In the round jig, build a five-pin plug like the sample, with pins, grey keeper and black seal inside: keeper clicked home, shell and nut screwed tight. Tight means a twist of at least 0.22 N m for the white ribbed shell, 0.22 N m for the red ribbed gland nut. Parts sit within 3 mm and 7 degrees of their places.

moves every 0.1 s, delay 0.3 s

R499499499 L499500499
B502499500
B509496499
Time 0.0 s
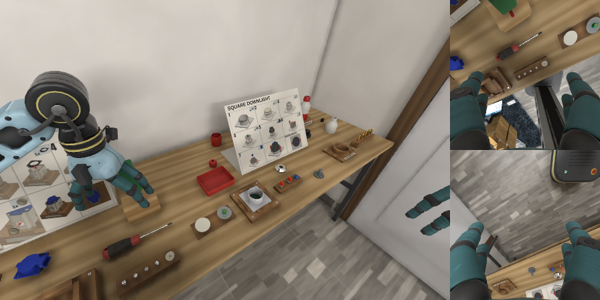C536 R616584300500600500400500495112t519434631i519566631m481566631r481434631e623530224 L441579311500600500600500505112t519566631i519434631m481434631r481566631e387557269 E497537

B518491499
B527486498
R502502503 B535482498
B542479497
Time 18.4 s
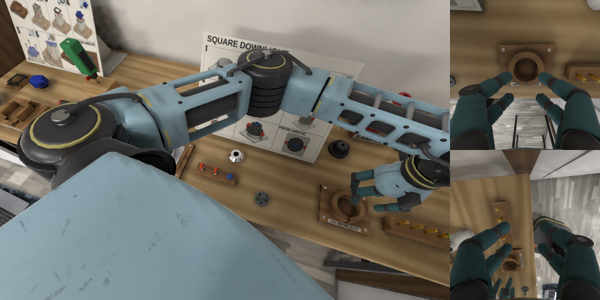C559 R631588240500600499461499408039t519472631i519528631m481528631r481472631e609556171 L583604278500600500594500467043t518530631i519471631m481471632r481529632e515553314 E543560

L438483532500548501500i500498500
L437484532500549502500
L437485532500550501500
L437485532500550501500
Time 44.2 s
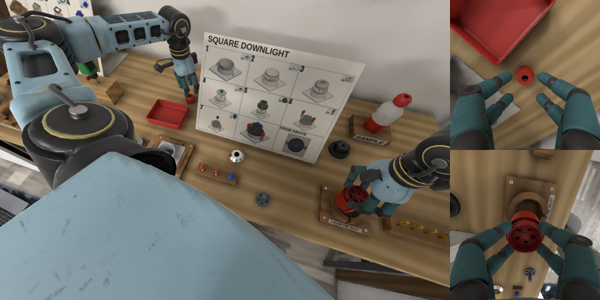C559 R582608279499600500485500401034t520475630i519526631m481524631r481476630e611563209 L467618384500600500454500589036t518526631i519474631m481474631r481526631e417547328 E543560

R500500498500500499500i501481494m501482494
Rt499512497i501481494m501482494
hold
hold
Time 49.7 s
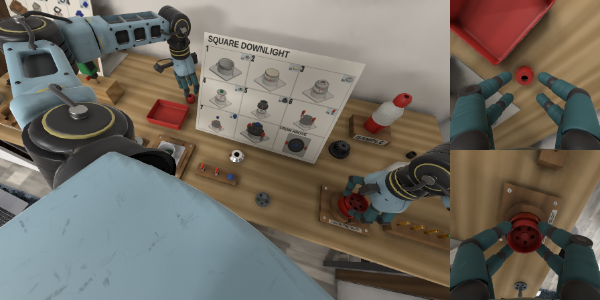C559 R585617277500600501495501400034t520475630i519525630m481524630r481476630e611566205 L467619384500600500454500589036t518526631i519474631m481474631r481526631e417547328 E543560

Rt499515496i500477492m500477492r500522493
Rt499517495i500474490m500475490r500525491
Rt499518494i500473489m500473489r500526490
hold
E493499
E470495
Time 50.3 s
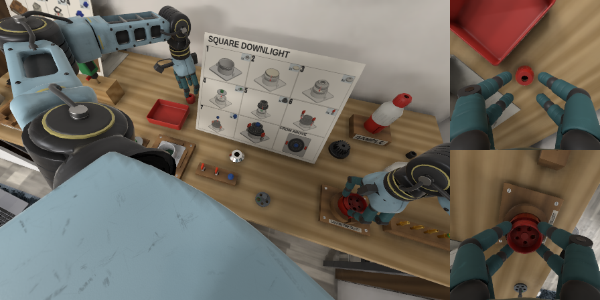C559 R585618277500600501495501400034t520475630i519525630m481524630r481476630e611566205 L467619384500600500454500589036t518526631i519474631m481474631r481526631e417547328 E543560

E437490
E403485
E379482
E370480
R501502499 E377481
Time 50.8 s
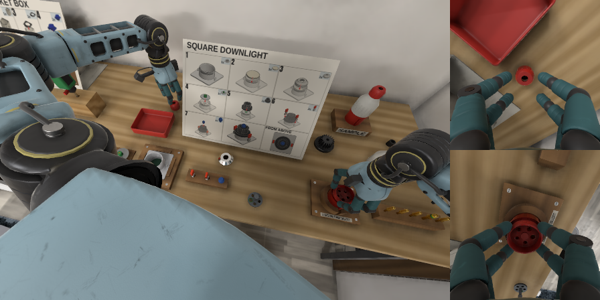C558 R577618289500600501510501401034t520475630i519525630m481524630r481476630e614566221 L444619377500600500441500581036t518526631i519474631m481474631r481526631e403548314 E534559

E400485
E435490
hold
hold
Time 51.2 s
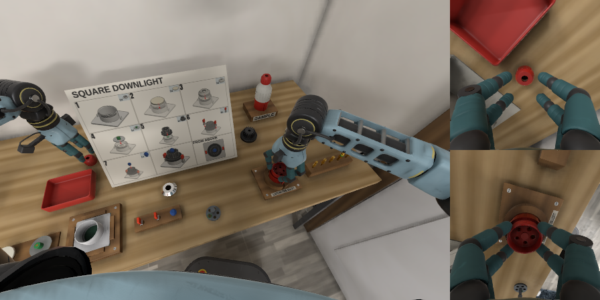C553 R537620319500600501559501419034t520475630i519525630m481524630r481476630e603568279 L378621327500600500408500540036t518526631i519474631m481474631r481526631e375549252 E504554

hold
hold
hold
hold
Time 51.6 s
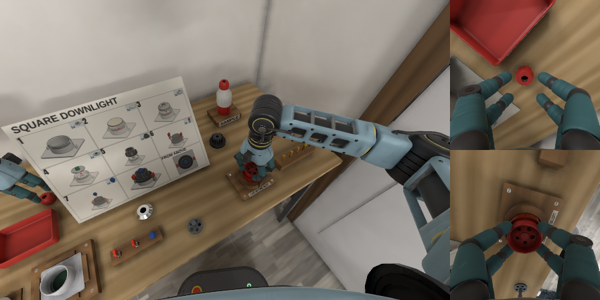C552 R522620323499600501572501430034t520475630i519525630m481524630r481476630e593569294 L364621305500600500403500524036t518526631i519474631m481474631r481526631e373550231 E494553

Rt499515496i500477492m500477491r500523492
R501502499500501500500t499506499i500490498m500490498r500510498
Rt500499500i500501500m500501500r500499500
R502501499t500497500i500503500m500503500r500497500
R503491500t500496500i500505500m500505500r500495500
R508480502500502500500t499491500i500510500m500511500r500489500
R523476509500507501500t499490500i500510500m500512500r500489500
R539481516500512500500t499494501i500507501m500508501r500493501
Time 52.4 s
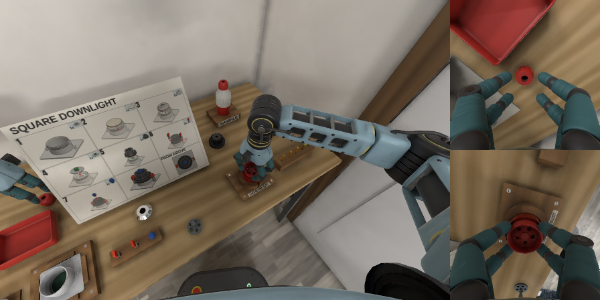C552 R521620323499600501571501430038t520473630i519527630m481525630r481474630e593569295 L363621305500600500403500524036t518526631i519474631m481474631r481526631e373550230 E494553

R551489522500516500500i500503501m500503501
R554495524500517500500
R545501520500514500500i500499500
R533504514500510500500
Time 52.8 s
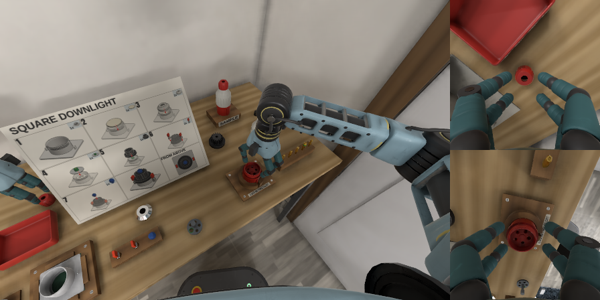C552 R528614325499600501567501425056t519463630i519536631m481536630r481464630e598566293 L363621305500600500403500524036t518526631i519474631m481474631r481526631e373550230 E494553

R519504508
hold
hold
hold
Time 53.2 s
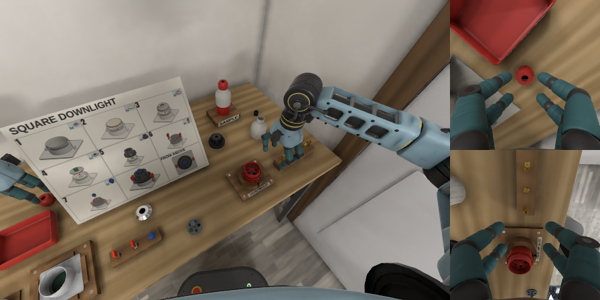C552 R543613333499600501553501415057t519464631i519536631m481536631r481464631e605563287 L363621305500600500403500524036t518526631i519474631m481474631r481526631e372550230 E494553

hold
R501500499500501500500t500512500i500488500m500488500r500512500
R500501499
R500507499t500512500i500488500m500488500r500512500
R500513499500500499500i500492500m500492500r500509500
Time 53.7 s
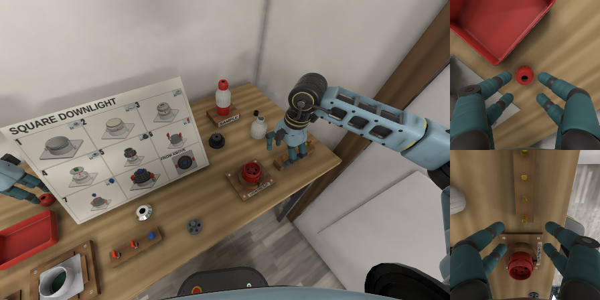C552 R545614334499600501551501414056t519464631i519536631m481536631r481464631e606563286 L363621305500600500403500524036t518526631i519474631m481474631r481526631e372550230 E494553

R500518499t500506498i500491498m500491498r500509498
R500518500t500505500i500495500m500495500r500505500
R500513499t500506499i500493498m500492498r500508498
R501507499t500511497i500484494m500483494r500516494
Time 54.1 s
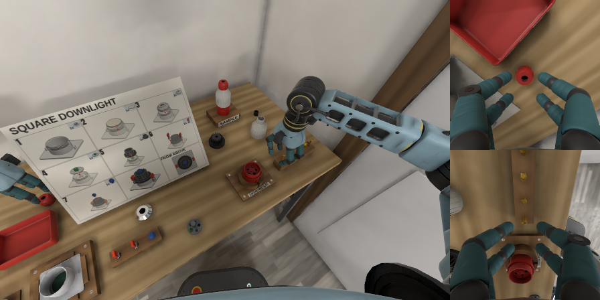C552 R545617334500600500551500414030t519477631i519523631m481523631r481477631e606564286 L363621305500600500403500524036t518526631i519474631m481474631r481526631e372550230 E494553

Rt500503499i500495499m500495499r500505499
Rt500498501i500503502m500503502r500497502
Rm500509503
hold
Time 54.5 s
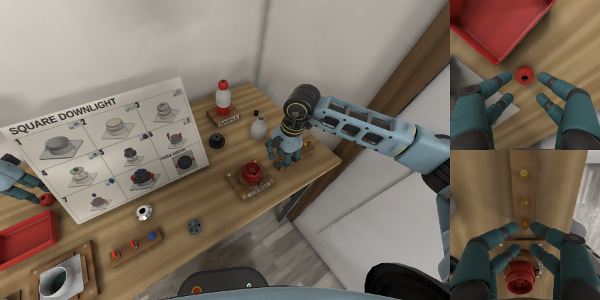C552 R545621334500600500551500414010t519486629i519512628m481511628r481488628e605566286 L363621305500600500403500524036t518526631i519474631m481474631r481526631e372550230 E494553

Rt500504501i500497501m500497501r500503501
Rm500496500r500505500
Rt500505500i500495500r500506500
Rt500506500i500494500m500495500r500506500
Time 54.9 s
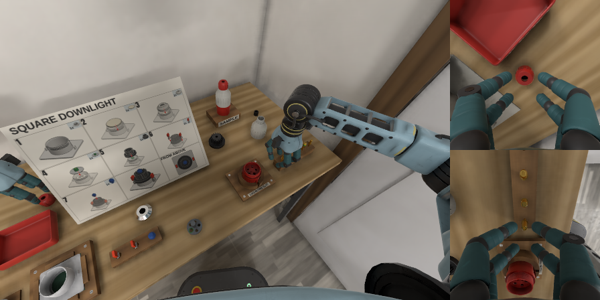C552 R545621334500600500551500414019t519482631i519517631m481517631r481483631e605566286 L363621305500600500403500524036t518526631i519474631m481474631r481526631e372550230 E494553

Rt500506500i500495500m500495500r500505500
Rt500506500i500495500r500506500
Rt500500499i500499500m500495500r500506500
Ri500499499m500495500
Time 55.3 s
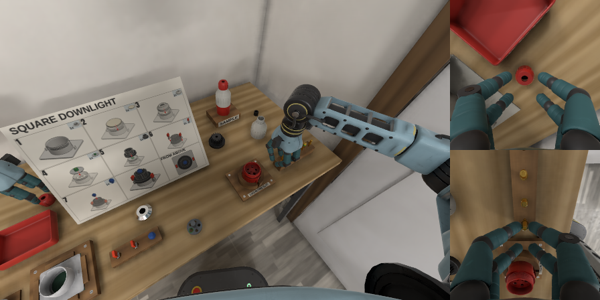C552 R545621334500600501551500414007t519489631i519512631m481512631r481489631e605566286 L363621305500600500403500524036t518526631i519474631m481474631r481526631e372550230 E494553

Rm500495500
Rt500507498i500492497m500495498r500505497
R500499499t500511497i500487495m500490495r500511494
R500498499t500513495i500483492m500487492r500515491
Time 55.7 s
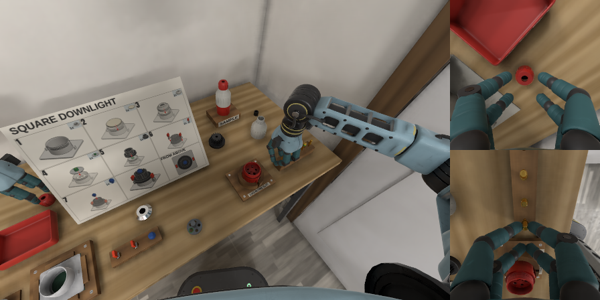C552 R545621334500600501551500414006t519489631i519511632m481508632r481494632e605566286 L363621305500600500403500524036t518526631i519474631m481474631r481526631e372550230 E494553

R500490499
R501477499t500510496i500482492r500514493
R496463496i500483492
R486451491
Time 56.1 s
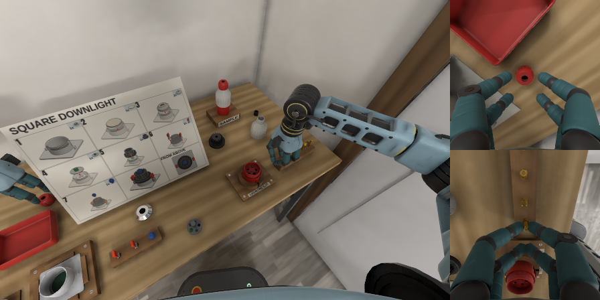C552 R545621334500600500551500414003t519492631i519511632m481507631r481495631e605566286 L363621305500600500403500524036t518526631i519474631m481474631r481526631e372550230 E494553

R471454484
R455467475
R442483468
R436493465
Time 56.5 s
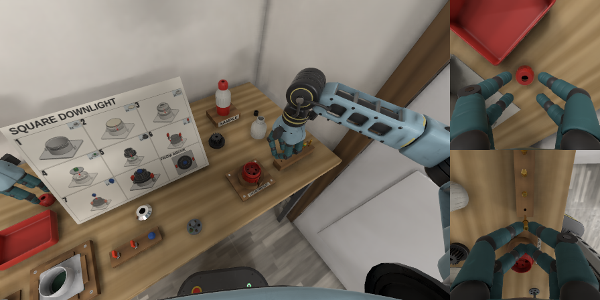C552 R542608332500600501551501414003t519492631i519511631m481507630r481496631e605563287 L363621305500600500403500524036t518526631i519474631m481474631r481526631e372550230 E494553

R444502469
R461513477
R479517487e485505506
R492513493e494502502
